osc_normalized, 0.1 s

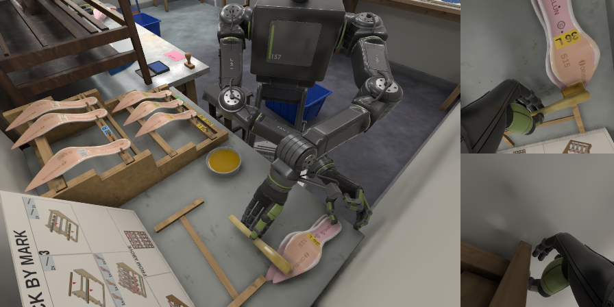R 597 214 818, 98 -2 -21, 3 100 7, 40, tips 14 19 124, 23 74 126, 6 75 125, -10 40 66, -22 39 60. L 704 -14 855, 83 -39 -40, 41 -6 91, 3, tips 14 -41 123, 22 -57 126, 4 -61 126, -14 -63 123, -28 -65 110. Base. Camera 924 -16 1387, -65 -16 -75, -23 97 -1

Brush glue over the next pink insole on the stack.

[0.000, 0.000, 0.000, 0.000, 0.000, 0.000, 0.15, 0.000, 0.000, 0.000, 0.000, 0.000, 0.000, 0.000, 0.000, 0.000, 0.000, 0.000, 0.000, 0.000, 0.000, 0.000, -0.013, -0.014, 0.001, 0.000, 0.000, 0.000, 1.00, 0.000, 0.000, 0.000, 0.000, 0.000, 0.000, 0.000, 0.000, 0.000, 0.000, 0.000, 0.000, 0.000, 0.000, 0.000, 0.000, 0.000, 0.000]
